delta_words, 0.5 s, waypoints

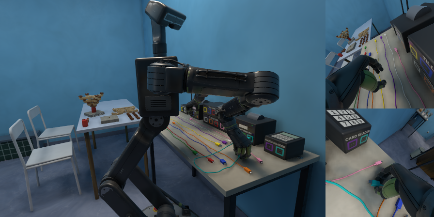R 349 428 748, 0 98 19, 56 16 -82, 15, tips 15 32 124, 24 63 125, 6 61 125, -10 40 66, -22 39 60. L 207 349 1194, 4 99 13, 56 8 -83, 27, tips 15 -26 124, 23 -68 125, 6 -68 125, -10 -40 66, -22 -39 59. Base. Camera 444, -1 24 97, 100 5 0

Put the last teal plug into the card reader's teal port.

R left 3 down 4 away 4 tipnear 6 tipright 6 close 4t500504500i499493500m500498501r500500500l500500500 L right 0 close 1t500500500i501499500m500500500r500500500l500500500 B500500500
